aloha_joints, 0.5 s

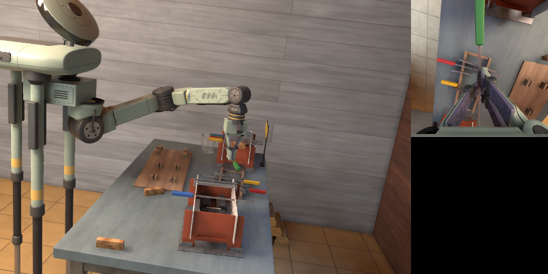R joints -48 106 82 77 76 102 44, 800 81 171, 0 0 -100, -97 -26 0, 4. Torso joints 612. Base. Camera 815 -1494 659, -8 96 -26, 99 11 11
[-0.839, 1.858, 1.429, 1.336, 1.322, 1.772, 0.770, 0.03, 0.612, 0.000, 0.000, 0.000]

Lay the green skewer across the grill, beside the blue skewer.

[-0.654, 1.858, 1.387, 1.388, 1.308, 1.797, 1.115, 0.00, 0.612, 0.000, 0.000, 0.000]
